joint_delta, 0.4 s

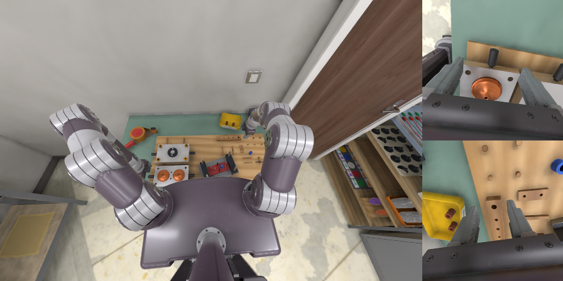R joints 15 43 60 44 14 27 -116, 504 -277 96, 12 8 -99, -99 2 -12, 48. L joints 38 47 32 111 0 -10 -131, 273 352 93, 0 0 -100, 100 -5 0, 94. Torso joints 911. Base. Camera 9 -5 919, 49 -4 -87, -8 -100 0

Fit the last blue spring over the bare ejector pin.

R511482517511463516358500
